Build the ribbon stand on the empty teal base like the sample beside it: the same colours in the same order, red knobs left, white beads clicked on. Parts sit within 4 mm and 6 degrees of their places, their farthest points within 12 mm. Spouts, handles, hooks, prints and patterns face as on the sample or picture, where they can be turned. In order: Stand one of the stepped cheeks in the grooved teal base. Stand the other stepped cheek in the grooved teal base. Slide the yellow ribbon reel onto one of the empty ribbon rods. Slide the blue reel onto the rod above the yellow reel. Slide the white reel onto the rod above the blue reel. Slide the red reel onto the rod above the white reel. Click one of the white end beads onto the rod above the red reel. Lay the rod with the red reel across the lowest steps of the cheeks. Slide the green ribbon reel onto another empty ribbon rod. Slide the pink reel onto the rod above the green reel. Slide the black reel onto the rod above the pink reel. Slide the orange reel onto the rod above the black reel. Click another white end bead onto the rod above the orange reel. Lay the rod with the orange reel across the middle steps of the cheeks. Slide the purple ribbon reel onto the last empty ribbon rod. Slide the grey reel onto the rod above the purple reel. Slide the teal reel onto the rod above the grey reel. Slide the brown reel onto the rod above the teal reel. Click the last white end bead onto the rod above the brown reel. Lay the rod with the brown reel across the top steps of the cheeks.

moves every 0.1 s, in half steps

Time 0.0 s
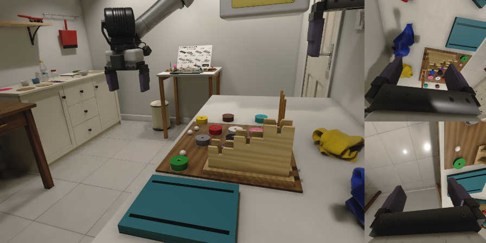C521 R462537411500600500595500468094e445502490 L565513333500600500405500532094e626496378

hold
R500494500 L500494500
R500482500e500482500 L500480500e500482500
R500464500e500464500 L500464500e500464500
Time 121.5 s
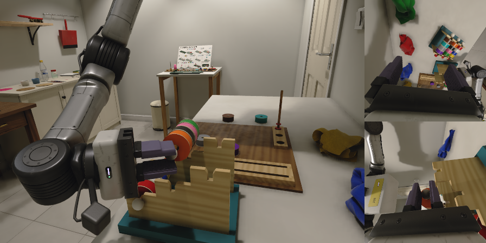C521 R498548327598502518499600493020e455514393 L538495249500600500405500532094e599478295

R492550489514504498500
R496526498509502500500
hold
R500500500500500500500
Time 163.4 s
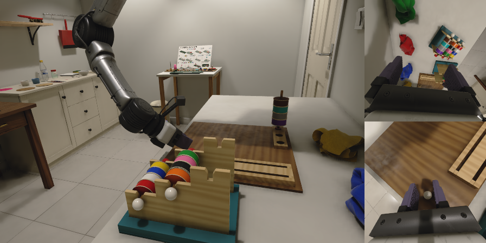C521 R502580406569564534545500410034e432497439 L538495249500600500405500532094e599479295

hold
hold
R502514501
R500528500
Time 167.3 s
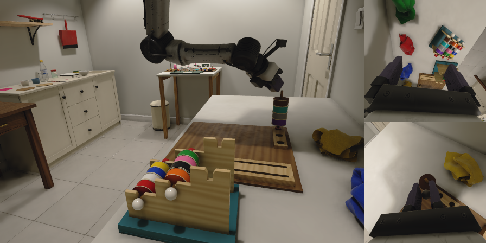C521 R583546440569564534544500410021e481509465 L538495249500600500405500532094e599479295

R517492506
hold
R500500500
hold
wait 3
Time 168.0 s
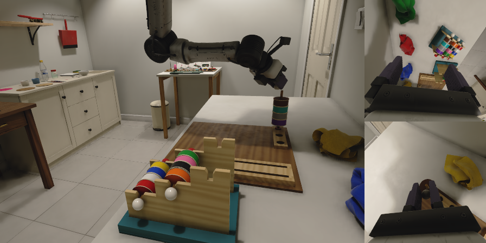C521 R586545441569564534545500410021e483508466 L538495249500600500405500532094e599479295

R511500506
R522502509
R528504512
R522508509
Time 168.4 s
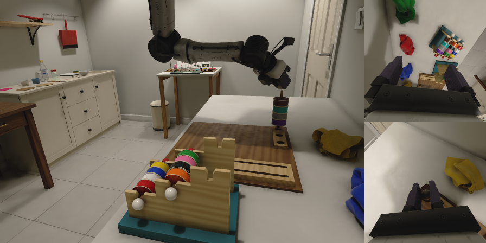C521 R589546442569564534545500410021e487508467 L538495249500600500405500532094e599479295

R511512506
R504514502
R500518500
R500520500
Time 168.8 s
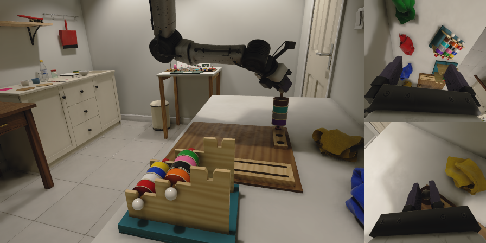C521 R591549443569564534545500410021e488509466 L538495249500600500405500532094e599479295

R502518501e499508488
R502520501
hold
hold
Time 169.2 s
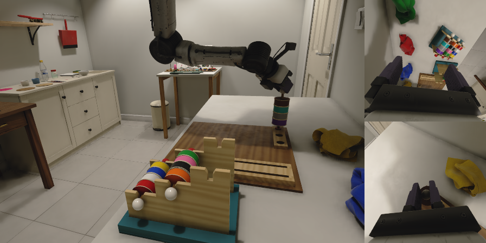C521 R592550443570563534544500410021e488509465 L538495249500600500405500532094e599479295

hold
R495514502
R494510499500498504500
R494504499
R494500499498500504512
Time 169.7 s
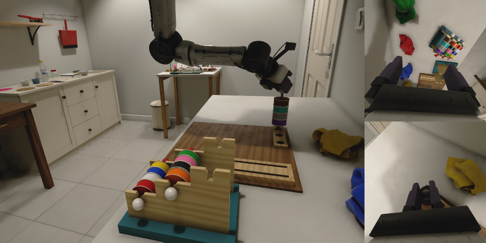C521 R591550443569564535545500411021e488510465 L538495249500600500405500532094e599479295

R497500501499500502500
hold
R500500500
hold
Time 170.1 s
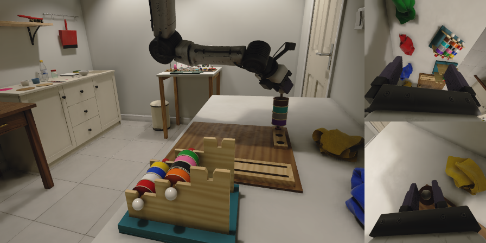C521 R591550443569564534545500411033e488509465 L538495249500600500405500532094e599479295

hold
hold
R500500500503506495500
R498500499506512489500
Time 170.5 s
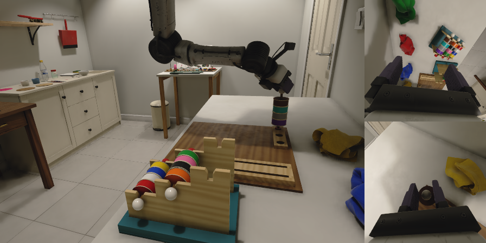C521 R591550443570563534543500410033e487509465 L538495249500600500405500532094e599479295

R498500499506516485500
R500498496506520483500
R502498496507522481500
R499498497506520480500
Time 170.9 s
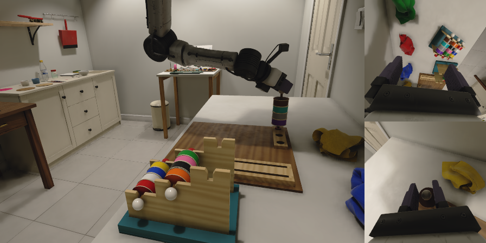C521 R591549443583551525529500404033e483507467 L538495249500600500405500532094e599479295

R498500499505518482500
R498500499503514486500
R499500497502508492500
hold
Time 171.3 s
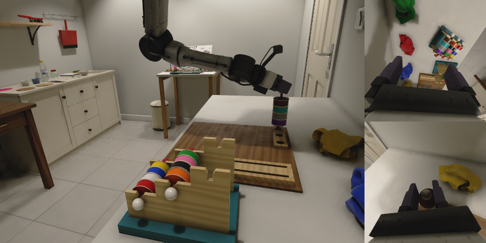C521 R591549442588543519521500402033e479507467 L538495249500600500405500532094e599479295

hold
R500500500500500500468
hold
hold
hold
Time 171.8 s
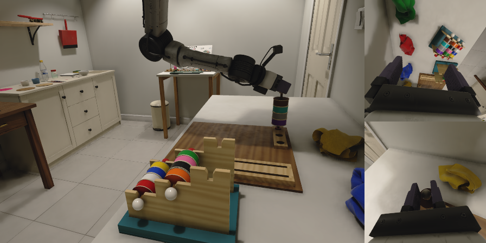C521 R591549442588543519520500402022e479507467 L538495249500600500405500532094e599479295

hold
hold
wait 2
R502484501
R500464500
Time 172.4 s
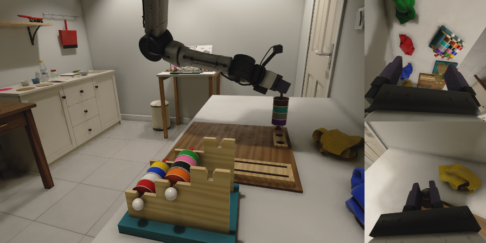C521 R591549442588543519521500402021e479507467 L538495249500600500405500532094e599479295

R492450489504502500500
R482444473511504501500
R467450447519506503500e488502494
R453464426527508505500e481514476
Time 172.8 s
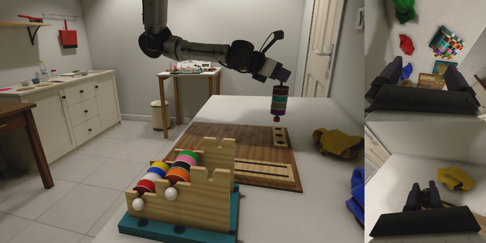C521 R587537436588543520518508402021e477505470 L538495250500600500405500532094e599479295

R444474412531510505500e480520465
R443480410532510503500
R443486410532510503500
R444490408532510503500
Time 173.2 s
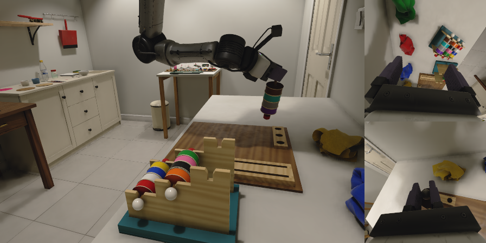C521 R575533417589540523510532406021e473509461 L538495249500600500405500532094e599479295

R444492408532510503500
R443494410533510501500
R441498409533510501500
R441500409533510501500
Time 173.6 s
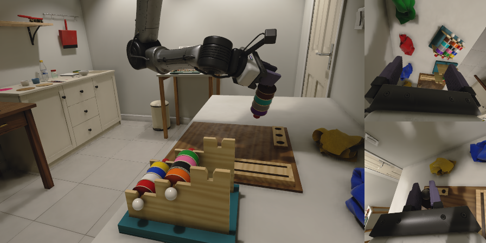C521 R562531398590536526503554416021e469514449 L538495249500600500405500532094e599479295

R442498407533510501500
R444498408531510500500
R444498408532510499500
R443498410532510499500
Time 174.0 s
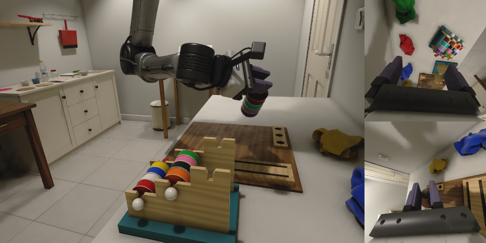C521 R550531378592529527497573432021e465518435 L538495249500600500405500532094e599479295

R443498410532510499500
R444498408533510497500
R444502408533510497500
R442508407533510497500
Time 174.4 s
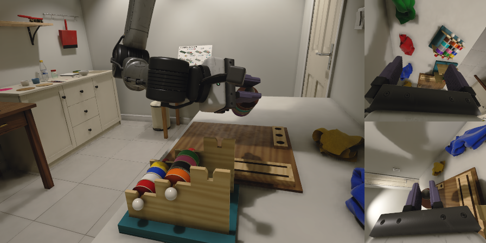C521 R537531358594521527494588452021e462519421 L538495249500600500405500532094e599479295

R443516410532512494500e501502437
R445522411532512494500e505502437
R448530414532510494500
R447536412534510495500
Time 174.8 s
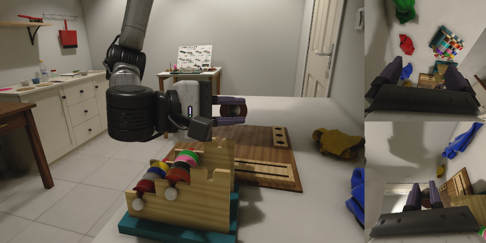C521 R525535339597510523496597475021e462520407 L538495249500600500405500532094e599479295

R448542417532510494500
R454544424530510495500
R464536443522508496500
R477522461515506497500
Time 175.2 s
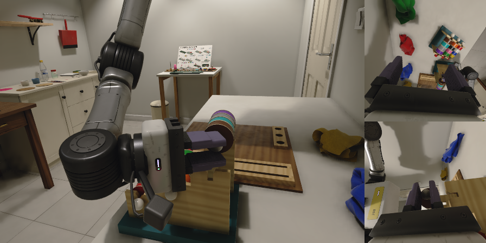C521 R516543324598502518499600495021e464518392 L538495249500600500405500532094e599479295

R490512484
R498504495
hold
R500500500502500501500
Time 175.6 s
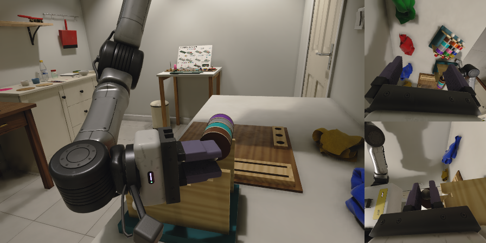C521 R514545320599500517500600499021e464517389 L538495249500600500405500532094e599479295

hold
hold
hold
hold
hold
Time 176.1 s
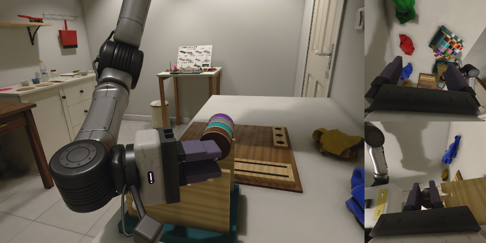C521 R514545320599501517499600500021e464517389 L538495249500600500405500532094e599479295

hold
hold
R497506505493500501500
R495510509487500503500
R497510514490500502500
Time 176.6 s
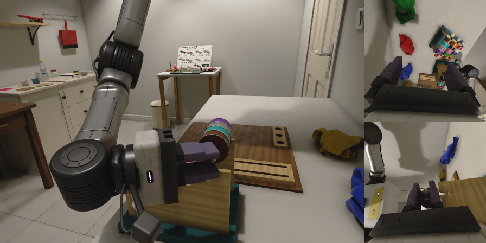C521 R513547322599503517498600494021e464517390 L538495249500600500405500532094e599479295

R500508513493500501500
R503504513
R502502510
R501500507
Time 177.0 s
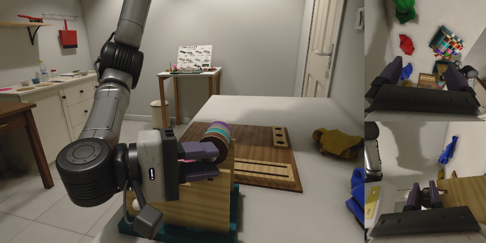C521 R514548324599503516498600492021e463518393 L538495249500600500405500532094e599479295

hold
R498500495
R497500487
R497500485
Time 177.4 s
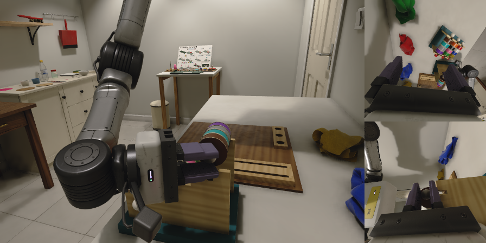C521 R513548323599503517498600492021e464518392 L538495249500600500405500532094e599479295

R496502487
R497500492
hold
hold
hold
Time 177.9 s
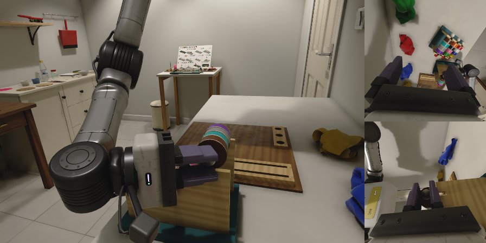C521 R513548321599503517498600492021e464517390 L538495249500600500405500532094e599479295

hold
R500510500505500498500
R500522500511500497500
R502528501511500497500
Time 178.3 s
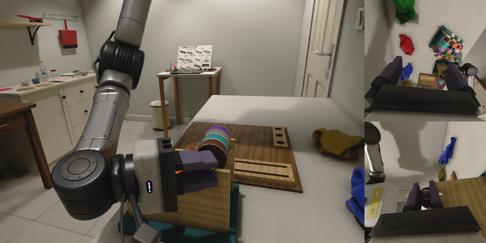C521 R513551321599501517500600497021e465517389 L538495249500600500405500532094e599479295

R502532501510500498500
R500530500
R500526500
R500518500
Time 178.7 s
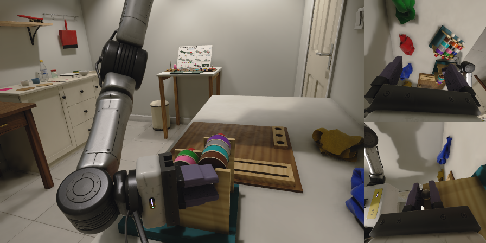C521 R513557321599500517500600500021e467517385 L538495249500600500405500532094e599479295

R500512500500500500512
R500506500
hold
hold
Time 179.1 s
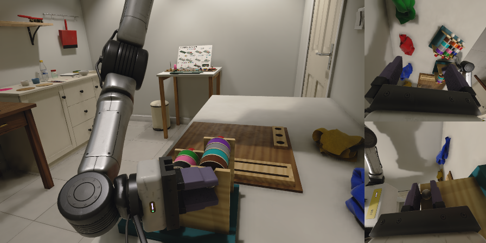C521 R513558321599500517500600500029e468517384 L538495249500600500405500532094e599479295

hold
hold
hold
hold
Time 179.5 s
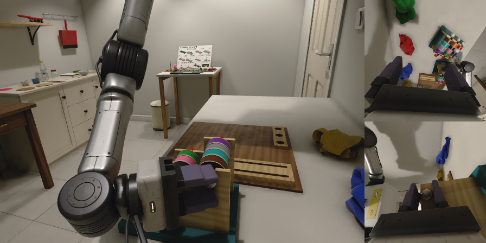C521 R513558321599500517500600500033e468517384 L538495249500600500405500532094e599479295

hold
hold
hold
R482500495
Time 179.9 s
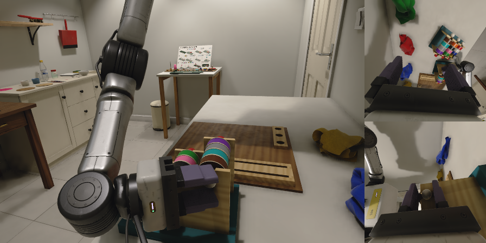C521 R513558321599500517500600500033e468517384 L538495249500600500405500532094e599479295

R465496493
R454480492
R456458493
R464430495
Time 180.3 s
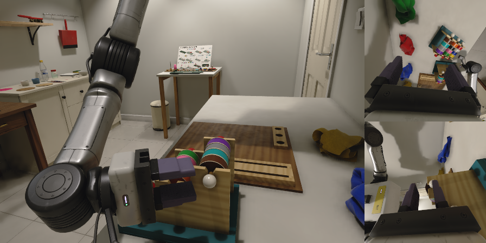C521 R504552320599500517500600500033e463515384 L538495249500600500405500532094e599479295

R473412495e454492532
R483422498e452486523
R489446499e466488514
R496474500
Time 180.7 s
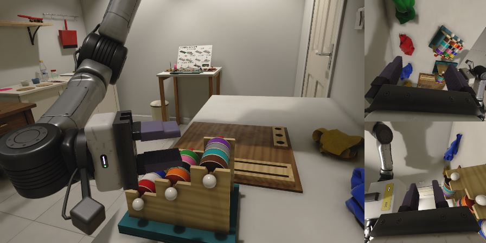C521 R500537319599500517500600500033e454513390 L538495249500600500405500532094e599479295

R500492500
hold
hold
hold
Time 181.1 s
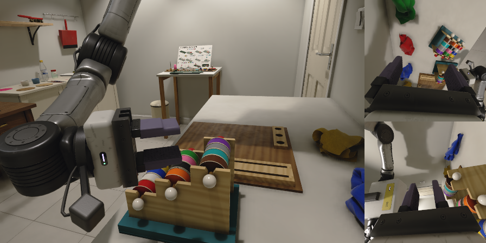C521 R500537319599500517500600500033e454513390 L538495249500600500405500532094e599479295

hold
hold
hold
hold
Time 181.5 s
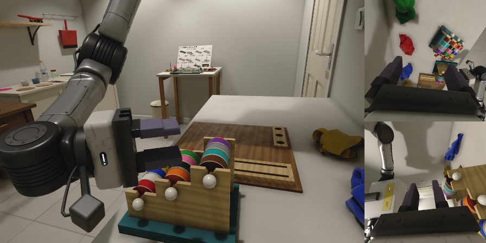C521 R500537319599500517500600500033e454513390 L538495249500600500405500532094e599479295

done
